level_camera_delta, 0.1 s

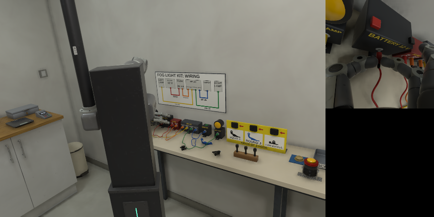R -84 691 1711, 72 62 31, 68 -53 -51, 4, tips 0 -16 159, 30 94 176, 0 12 161, -30 93 176. Base. Camera 733, -3 31 95, 99 10 0

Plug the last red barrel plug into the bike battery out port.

R502499502500499500496t500509495i500500500m500486492r500500500 B500500500
